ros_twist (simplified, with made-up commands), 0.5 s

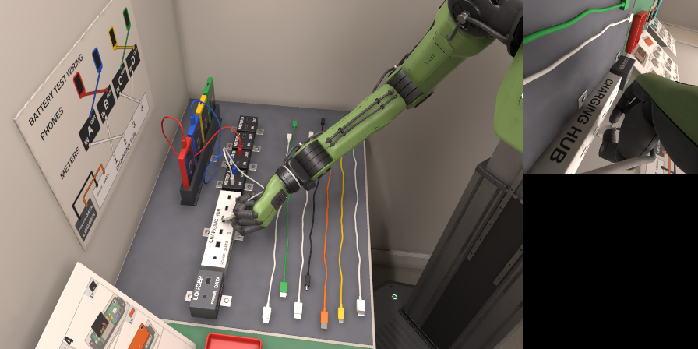R 447 -352 55, 71 -59 -39, 61 79 -10, 4, tips 18 32 107, 18 58 108, 6 43 64, -10 42 56. Base. Camera 703 194 824, -36 -59 -73, -85 52 0

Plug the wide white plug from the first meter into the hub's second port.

twist: {linear: {x: -0.007, y: 0.004, z: -0.007}, angular: {x: 0.00, y: 0.01, z: -0.01}}
gripper: {position: 0.000}
thumb: {thumb_x: 0.000, thumb_y: 0.000, thumb_z: 0.000}
index: {index_x: 0.000, index_y: 0.000, index_z: 0.000}
middle: {middle_x: 0.000, middle_y: 0.002, middle_z: -0.001}
ring: {ring_x: 0.000, ring_y: 0.004, ring_z: -0.002}
cmd_vel: {linear: {x: 0.000, y: 0.000}, angular: {z: 0.000}}
